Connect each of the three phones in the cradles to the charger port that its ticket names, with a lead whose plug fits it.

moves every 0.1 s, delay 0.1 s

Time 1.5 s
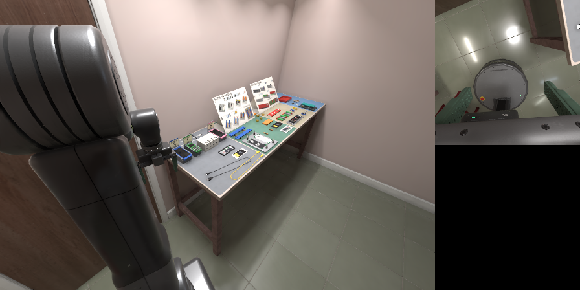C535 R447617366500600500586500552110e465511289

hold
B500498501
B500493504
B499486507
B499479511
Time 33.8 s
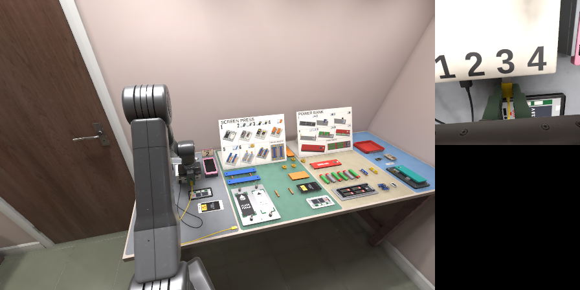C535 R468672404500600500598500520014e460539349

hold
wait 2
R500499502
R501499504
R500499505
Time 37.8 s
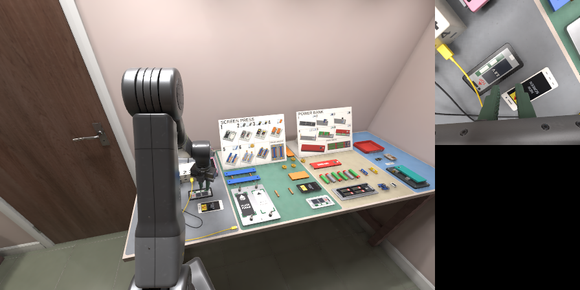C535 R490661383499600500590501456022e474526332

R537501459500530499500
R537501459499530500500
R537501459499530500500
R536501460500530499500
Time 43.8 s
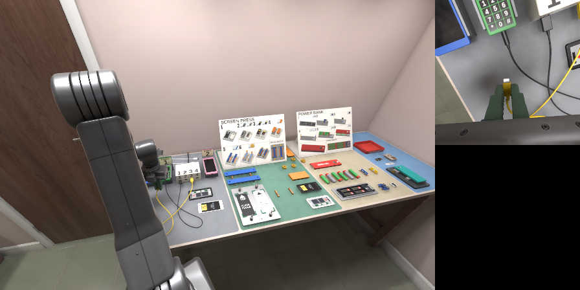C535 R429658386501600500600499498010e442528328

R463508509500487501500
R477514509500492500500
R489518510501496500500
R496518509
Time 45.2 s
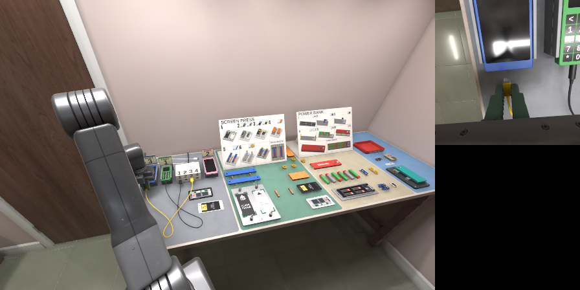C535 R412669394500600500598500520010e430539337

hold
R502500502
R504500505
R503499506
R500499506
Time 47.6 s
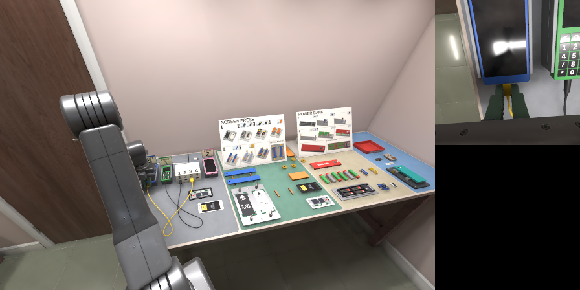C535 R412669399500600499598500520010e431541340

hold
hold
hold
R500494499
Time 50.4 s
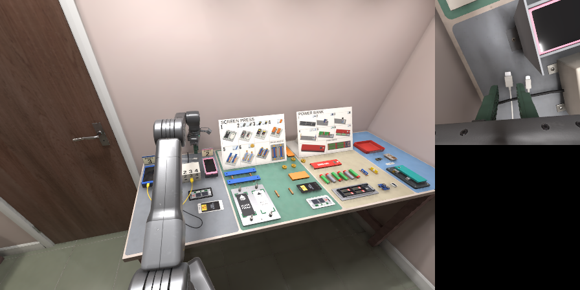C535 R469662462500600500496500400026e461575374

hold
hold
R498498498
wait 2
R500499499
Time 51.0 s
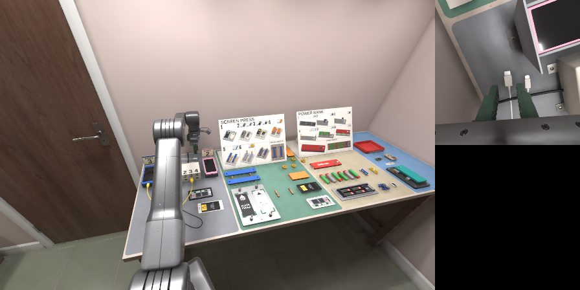C535 R469662462500600500496500400026e461574374

hold
R499500499
R498505499
R496512499500501500500
R493520498
R492525498500501500500
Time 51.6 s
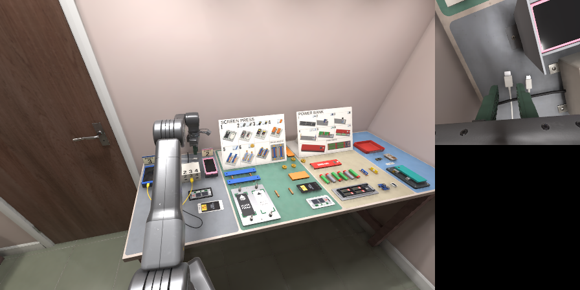C535 R468665463500600500495500400026e461576375

R495524498
R498520498
R499513499
R500508499
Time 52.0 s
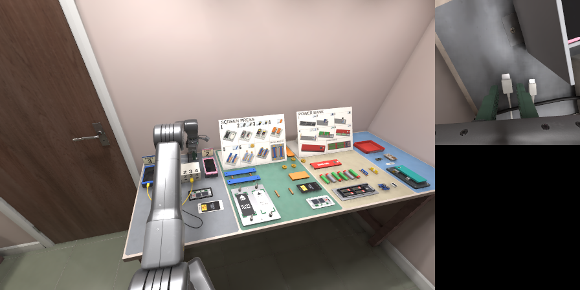C535 R466676462500600500494500400026e459581377

R500503499
hold
R500499499500500500473
hold
hold
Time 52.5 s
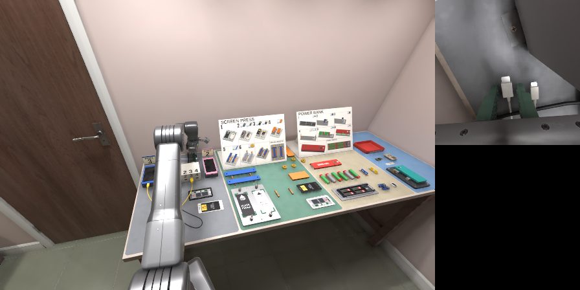C535 R466678462500600500494500400026e459582377

hold
hold
hold
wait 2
R500492499
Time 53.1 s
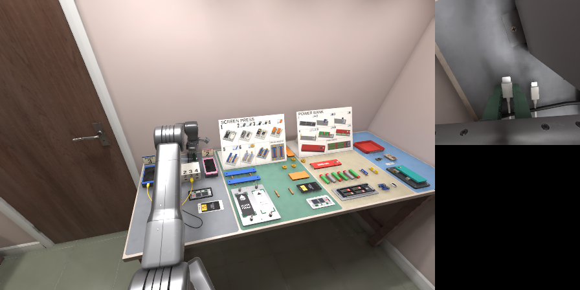C535 R466678462500600500494500400015e459582377

R500482499
R500466499
R499456497500499500500
R498452492500493500500
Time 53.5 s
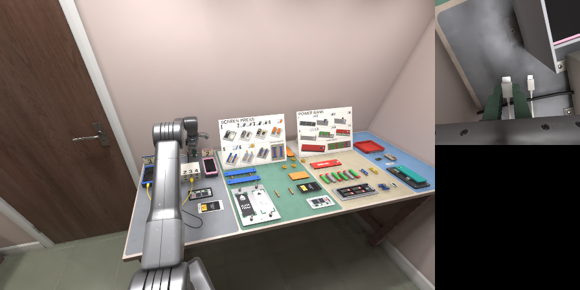C535 R466668462500600500495500400015e459578376

R498457486500485500500
R498470480500477500500
R497483475500472500500
R496492471500470499500
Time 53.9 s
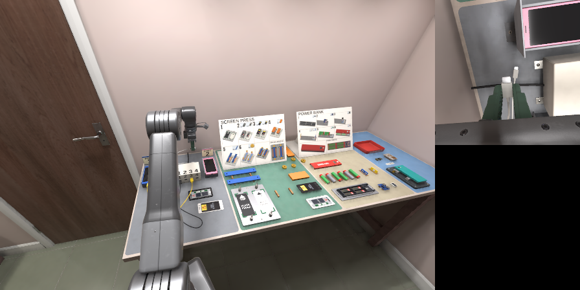C535 R465652456500600500521500402015e459565369

R496494468500469499500
R496496467500469500500
R496497466500469500500
R496497465499469500500
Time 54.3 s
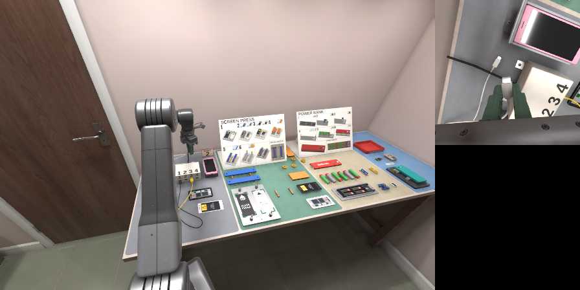C535 R463650442500600501564500423015e459552360

R496497465499469500500
R496498466500470500500
R496498465500470500500
R497499462500469500500
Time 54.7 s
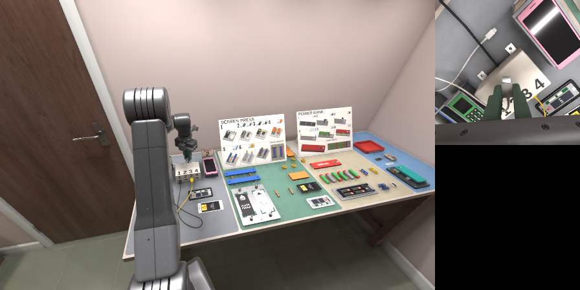C535 R461650428500600500592500460015e458541351

R498501459500470500500
R499506455500472500500
R500510453499476500500
R501515460499482500500
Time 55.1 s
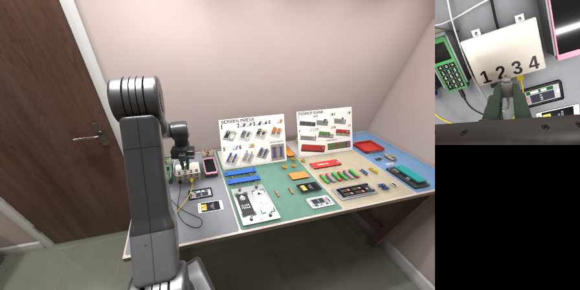C535 R461652409500600501600500503015e458533341

R500518472500487500500
R500521487500493500500
R499523499
R499525504
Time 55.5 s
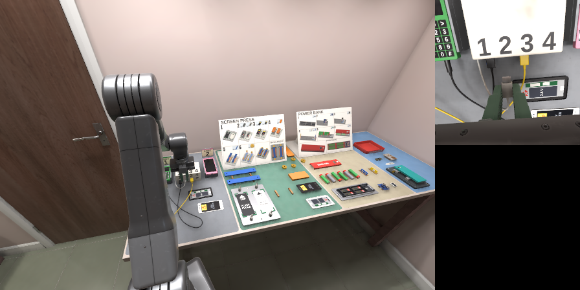C535 R461660400500600500598500520015e457531338

R499523505
R499519504
R499515503
R499508502
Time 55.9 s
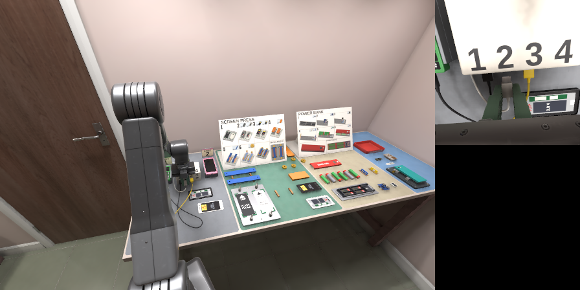C535 R460670402500600500598500519015e456537346

hold
R500499499
hold
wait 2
R501499502
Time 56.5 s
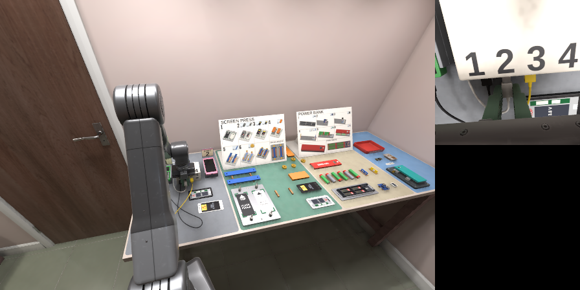C535 R460672403500600500598500519015e455539347

R501499504
R501500505
R500500505
R499499504
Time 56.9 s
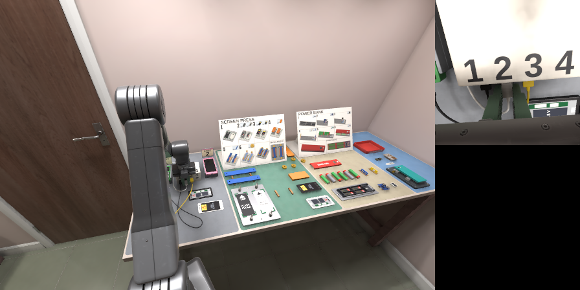C535 R460672405500600500598500519015e456539348

R498499504
R498499505
R498499506
R498499508
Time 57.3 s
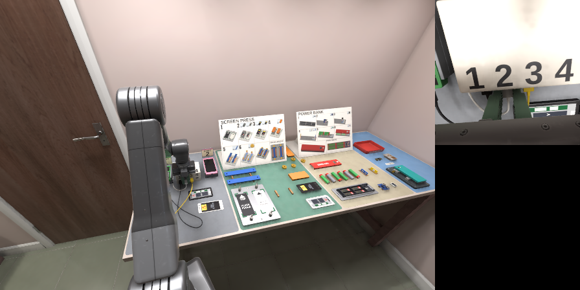C535 R460672407500600499598500519015e455540350

R498499511
R497499512
R497500514
R497500514
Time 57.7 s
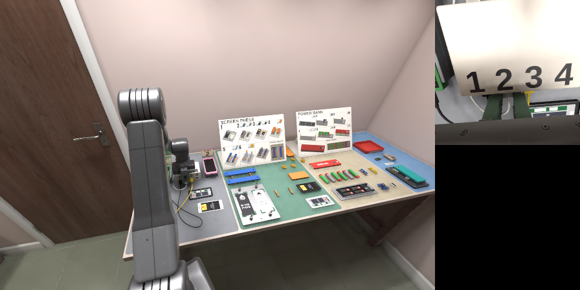C535 R459672409500600497598500519015e455542352

hold
R499500506
R499500502
R500499500
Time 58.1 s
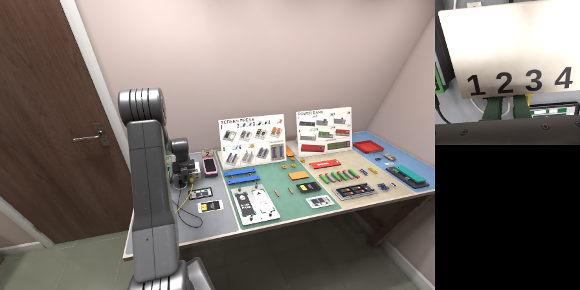C535 R460672409500600498598500519014e455542352

R500499498
hold
R500499498
hold
hold
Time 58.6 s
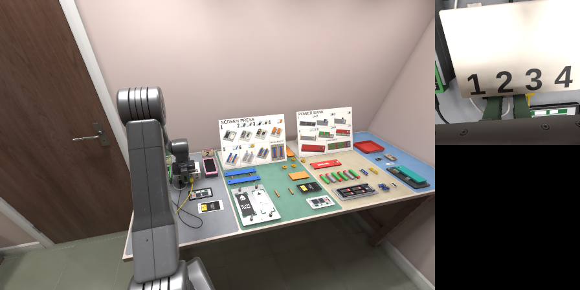C535 R460672408500600500598500519014e455541350

R500499498500500500510
R500499498500500500505
hold
hold
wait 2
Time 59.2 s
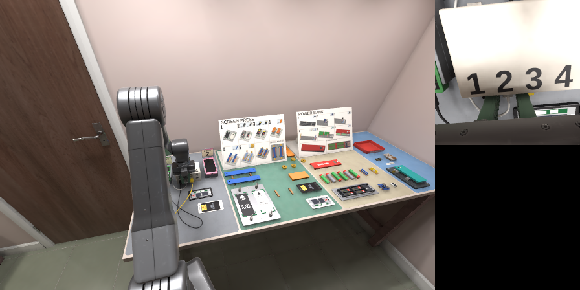C535 R460672408500600500598500519019e455541350

R500495499
R500488498
R501477499500503500503
R502466501500508500500
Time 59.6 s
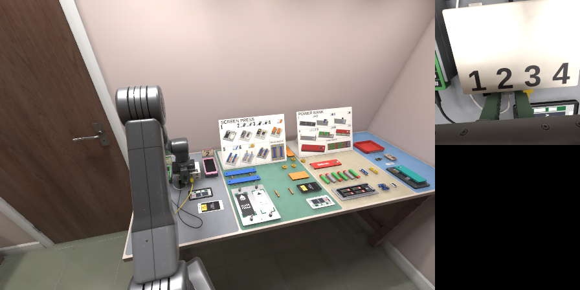C535 R460668407500600500598500519019e456538347

R503466509500515500500
R505476517500523499500
R505485523500529499500
R505488525500531500500
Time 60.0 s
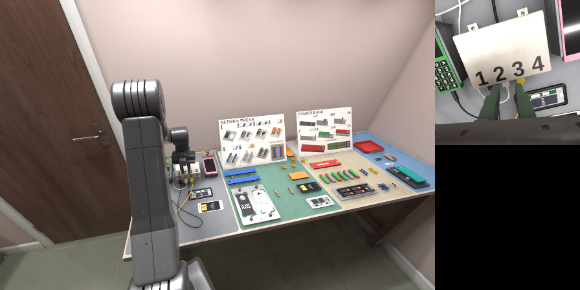C535 R461657412500600500600500497022e458535344

R505491526500530500500
R505495527500530500500
R504500530500530500500
R504505532501530500500
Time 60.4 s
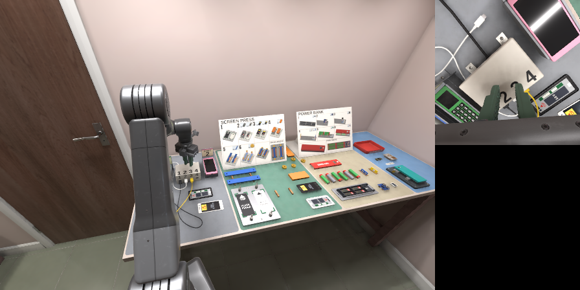C535 R464653424500600500588500452022e459540349

R504509534501530500500
R504512535500530500500
R504513535500530500500
R503512534501529500500
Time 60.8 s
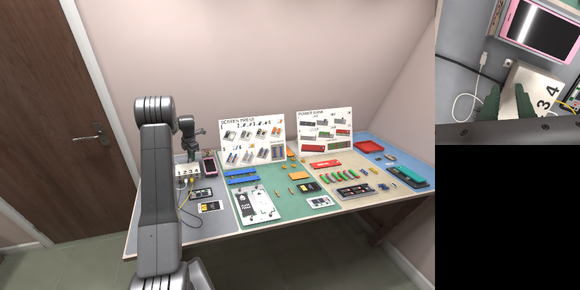C535 R466658441500600499552499415022e460555363

R502509528501525500500
R502507519501517500500
R501504510501509500500
R500500503501504500500
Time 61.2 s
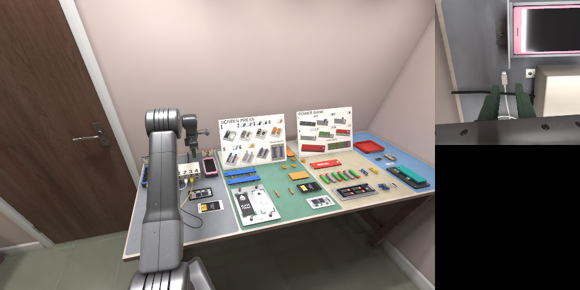C535 R467662452500600500522500403022e460564369

R500499500
hold
R500499499
R499502498
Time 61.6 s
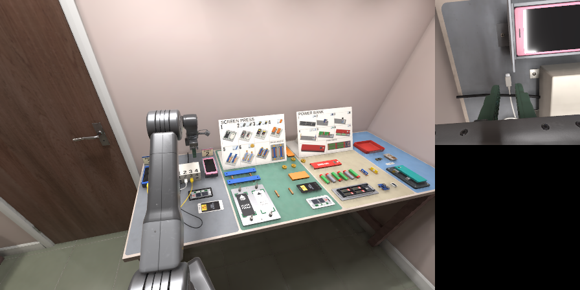C535 R467662453500600500520500402022e460564369

R497507498500499500500
R494516498
R492524497500499500500
R493526496500499500500
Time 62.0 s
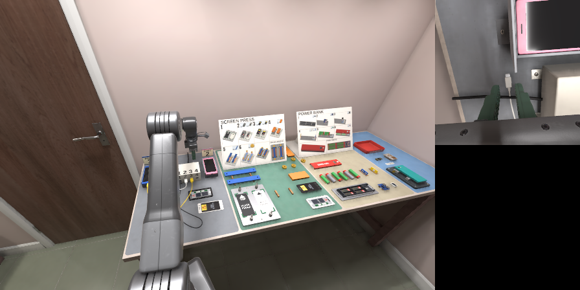C535 R465668453500600500521500402022e459566370

R496522497
R499516499
R500510499
R500504499
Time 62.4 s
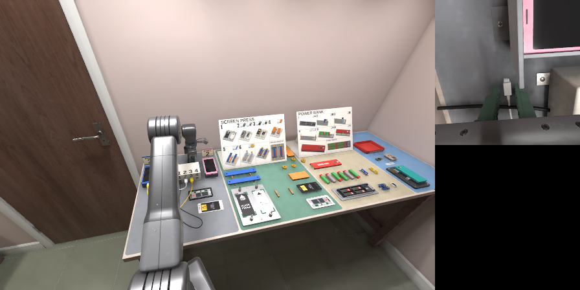C535 R464677452500600500522500402022e458571372

R499501499
R499500499
hold
R500499498500500500477
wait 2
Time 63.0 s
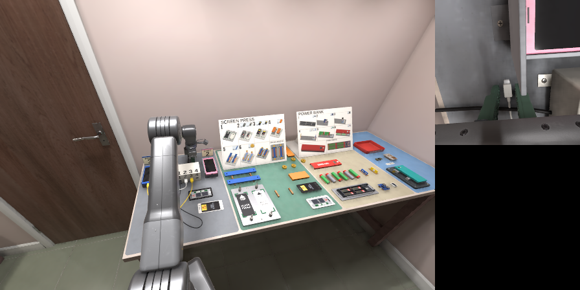C535 R464678452500600500522500402023e458571372

hold
hold
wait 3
R500491499
R500481499
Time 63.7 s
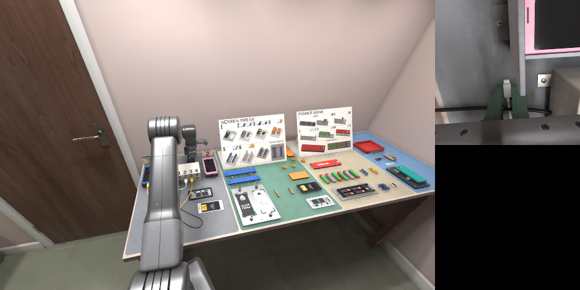C535 R464678452500600500522500402010e458571372

R499466499
R500454498500498500500
R502449492500492500500
R505453484500486500500
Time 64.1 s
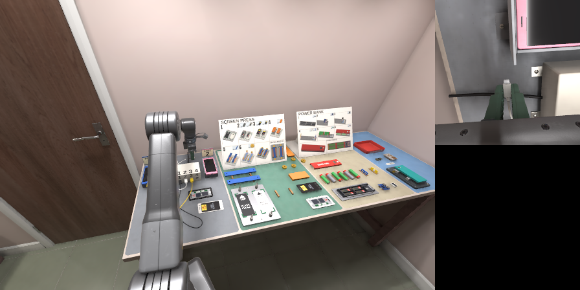C535 R464664452500600500523500403010e459564369

R509464475500478500500
R512477470500472500500
R516488468500469500500
R518495469500469500500
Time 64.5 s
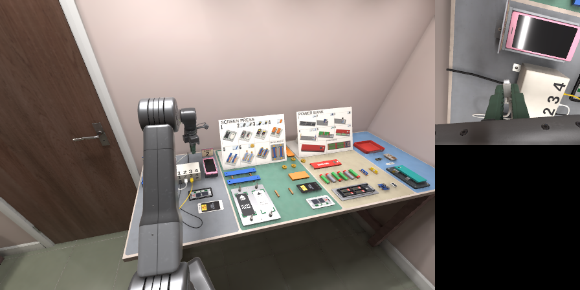C535 R468649443500600500552501415010e461550359

R519498470500469500500
R519500470500468499500
R520500469500468499500
R521501469499469500500
